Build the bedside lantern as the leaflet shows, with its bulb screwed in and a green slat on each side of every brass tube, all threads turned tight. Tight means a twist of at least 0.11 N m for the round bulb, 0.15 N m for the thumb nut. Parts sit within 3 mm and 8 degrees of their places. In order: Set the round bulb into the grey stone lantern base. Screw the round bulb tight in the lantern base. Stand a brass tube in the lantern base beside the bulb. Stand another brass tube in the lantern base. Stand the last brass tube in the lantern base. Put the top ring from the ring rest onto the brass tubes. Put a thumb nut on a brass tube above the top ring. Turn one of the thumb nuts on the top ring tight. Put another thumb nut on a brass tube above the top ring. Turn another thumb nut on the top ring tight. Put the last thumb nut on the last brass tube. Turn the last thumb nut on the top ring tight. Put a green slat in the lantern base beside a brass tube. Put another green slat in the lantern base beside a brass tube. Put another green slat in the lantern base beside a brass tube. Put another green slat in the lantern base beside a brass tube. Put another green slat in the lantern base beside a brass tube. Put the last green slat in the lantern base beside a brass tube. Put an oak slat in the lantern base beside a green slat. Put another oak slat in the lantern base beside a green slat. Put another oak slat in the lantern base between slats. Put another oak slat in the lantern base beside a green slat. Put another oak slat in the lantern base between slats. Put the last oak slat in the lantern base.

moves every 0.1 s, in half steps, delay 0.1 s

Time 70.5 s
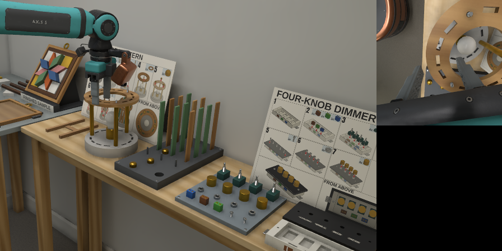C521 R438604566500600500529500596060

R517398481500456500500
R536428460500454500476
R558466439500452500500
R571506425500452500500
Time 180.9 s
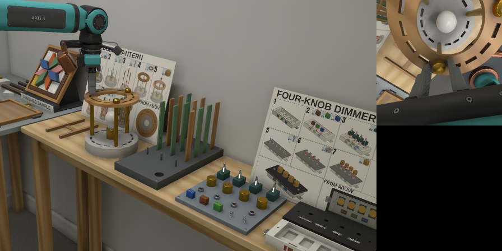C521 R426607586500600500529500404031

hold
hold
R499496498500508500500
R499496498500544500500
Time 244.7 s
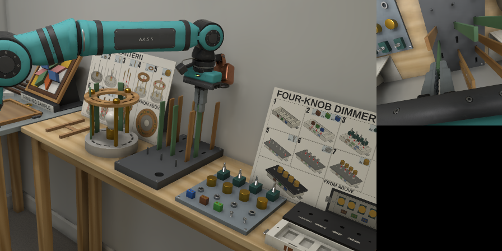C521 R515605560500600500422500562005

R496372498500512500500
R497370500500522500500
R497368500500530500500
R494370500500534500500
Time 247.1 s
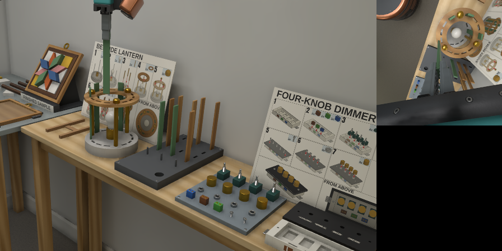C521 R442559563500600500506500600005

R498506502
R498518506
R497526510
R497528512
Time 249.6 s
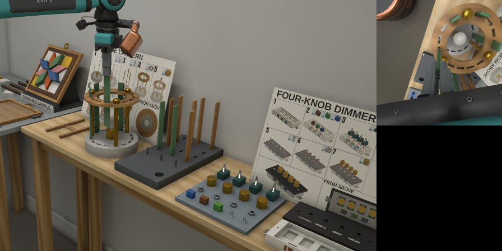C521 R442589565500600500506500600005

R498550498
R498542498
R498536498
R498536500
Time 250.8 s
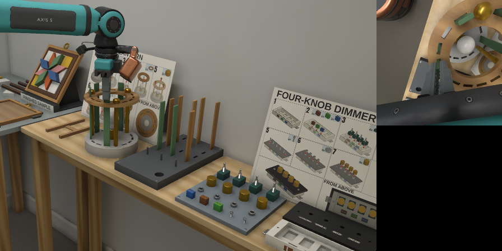C521 R442605565500600500506500600005

hold
R498504498
R498510498500500500519
hold
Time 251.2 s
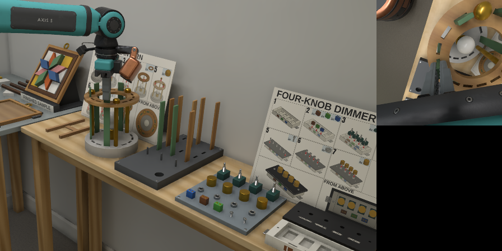C521 R442606565500600500506500600013

hold
hold
R498494498
R498474498
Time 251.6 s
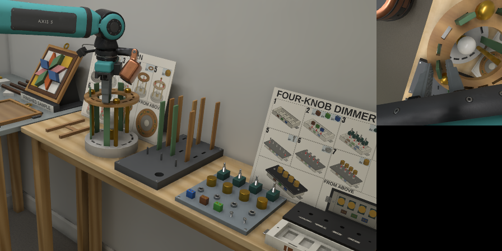C521 R442607565500600500506500600024

R500452500500498500500
R514444501500488500500
R532450504500476500500
R552466506500464500500
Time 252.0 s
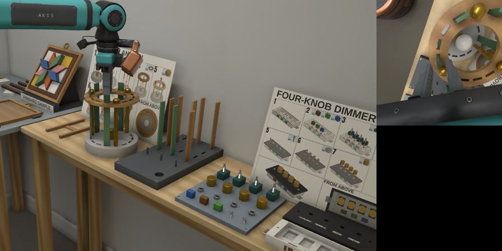C521 R445599566500600500499500600024

R564478506500460500508
R568488508500458498500
R569494509500458498500
R568496507500456498500
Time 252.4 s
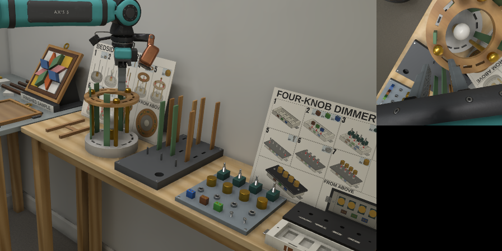C521 R457596567500600500474500597032

R569500506500456500500
R567502508500458500500
R568504509500458500500
R568508507501458498500
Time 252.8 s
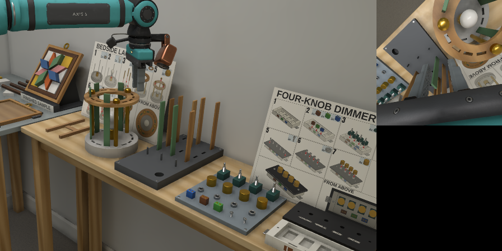C521 R469597569500600500450500587032

R568512507501458498500
R565518508501458498500
R559526508500458500500
R543542506500466500500
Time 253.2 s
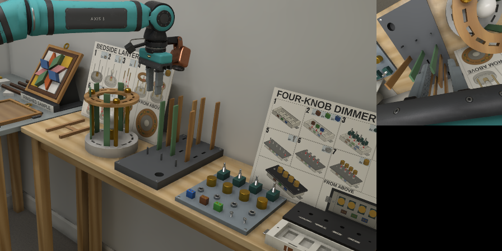C521 R481600570500600500429500570032

R524554501500476500500
R507554499
R500542500
R497524500
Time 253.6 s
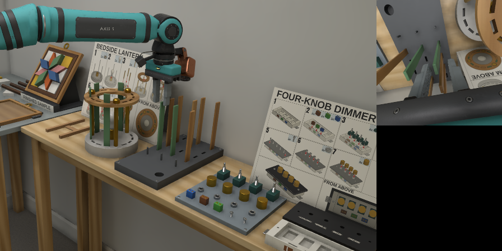C521 R485610570500600500422500563032

hold
hold
hold
R497496500500500500468
hold
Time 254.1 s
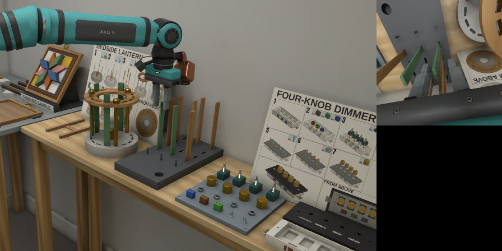C521 R485611570500600500422500563031

hold
hold
R497492500
R497468500
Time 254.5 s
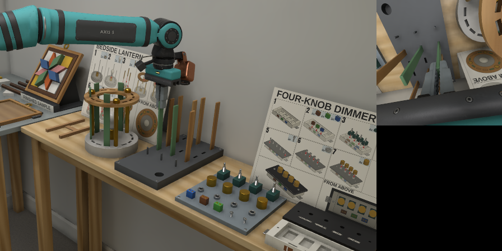C521 R485611571500600500422500563005

R497434500
R499400498
R499380498
R497370500500502500500
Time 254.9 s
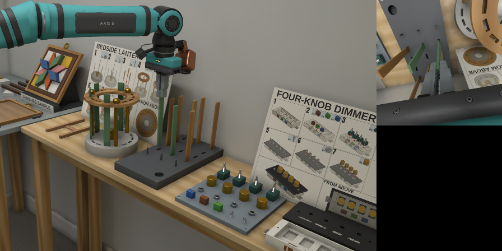C521 R485597571500600500422500563005

R496366498500504500500
R496366498500506500500
R493368498500508500500
R480376498500508500500
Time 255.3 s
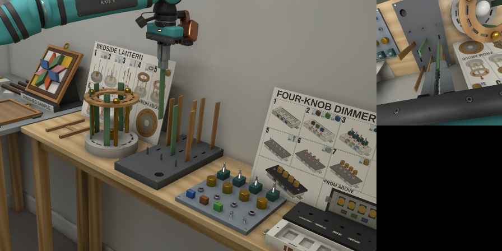C521 R485571570500600500425500566005

R458388497500508500500
R422416494500508500500
R393446492500508500500
R382470490500508500500
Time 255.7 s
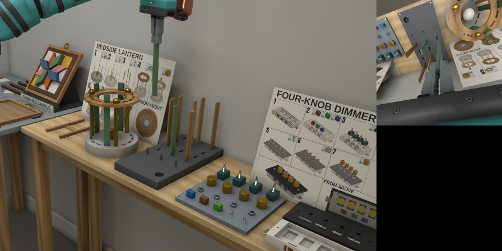C521 R474558570500600500427500569005

R390486492500506500500
R419502492
R448512496499504501500
R472510497
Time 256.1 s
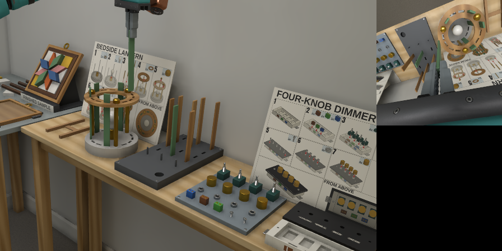C521 R458558568500600500430500571005

hold
hold
hold
R494508503
R492518506
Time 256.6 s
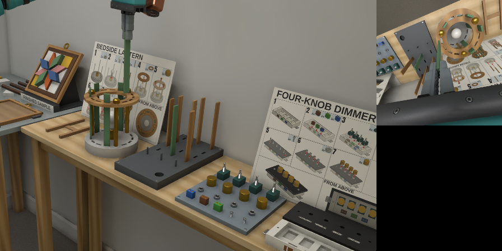C521 R457559568500600499430500572005

R490526510
R490526510
R492526506
R494522503
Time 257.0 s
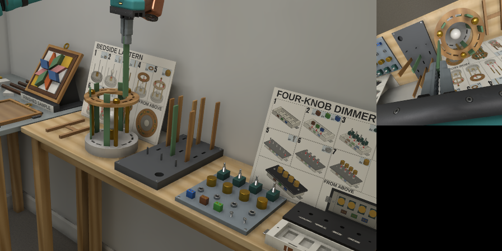C521 R456563570500600499430500572005

R494520500
R496518499
R496512499
hold
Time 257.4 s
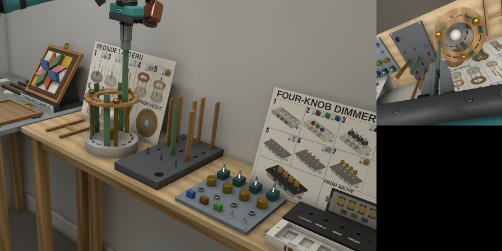C521 R456568570500600499430500572005

hold
hold
R499522499
R500546497
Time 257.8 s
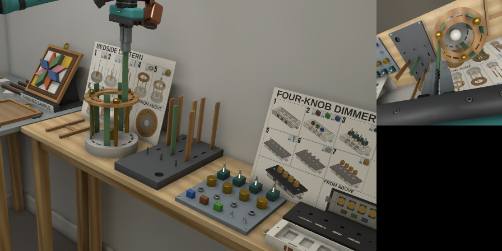C521 R456569570500600499430500572005

R499562496
R497560497
R497556497
R499554499
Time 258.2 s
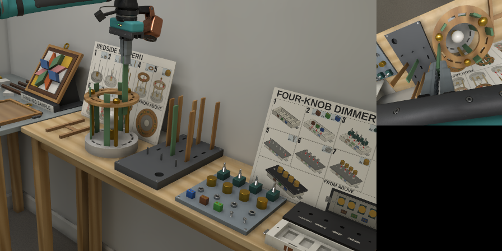C521 R456580570500600499430500572005

R499554499
R499554499
R496556499
R496554499
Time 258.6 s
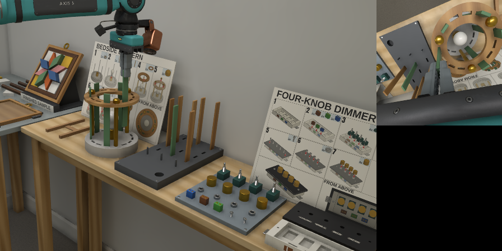C521 R456592570500600500430500572005

R499548499
R499542499
R497538500
R497536500
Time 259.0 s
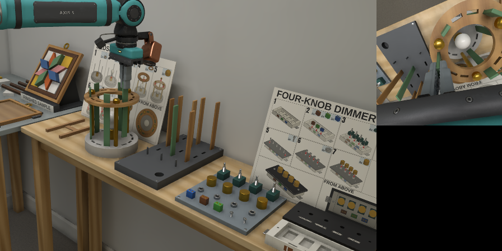C521 R456599570499600500430500572005

R499536499
R499534499
R497522497
hold
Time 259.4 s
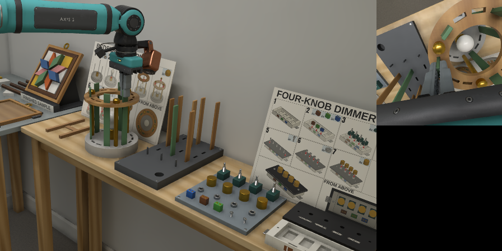C521 R456605570500600499430500572005

hold
hold
R499504499500500500500
R499510499500500500519
hold
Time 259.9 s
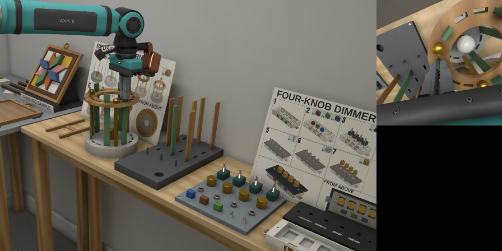C521 R456606570500600500430500571005

hold
hold
R497494500
R497476500
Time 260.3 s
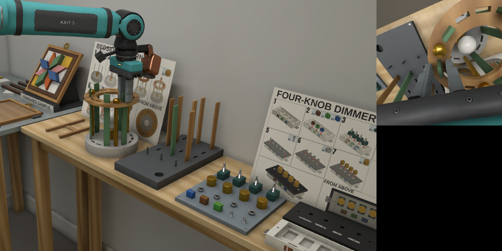C521 R456607570500600500430500572024

R501454499
R527442493500496500500
R559444485500494500508
R590462480500492500500
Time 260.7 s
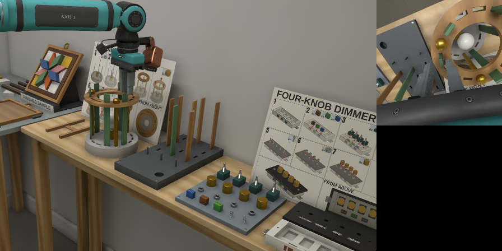C521 R460599569500600500429500570031

R608478475500492500500
R615496473500490500500
R617506473501490499500
R613518473500490497500
